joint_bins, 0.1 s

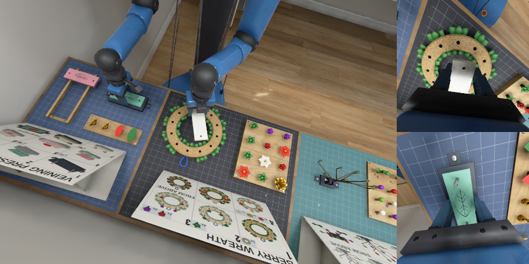R joints -15 6 95 0 -101 93, 458 -114 31, 0 0 -100, 98 22 0, 50. L joints -5 -5 120 0 -115 42, 387 189 98, 0 0 -100, -60 80 0, 50. Torso joints 723. Base. Camera 693 300 758, -33 -9 -94, -50 86 9

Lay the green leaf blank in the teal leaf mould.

128 128 128 128 128 128 176 128 128 128 128 128 128 108 128 128 128 128
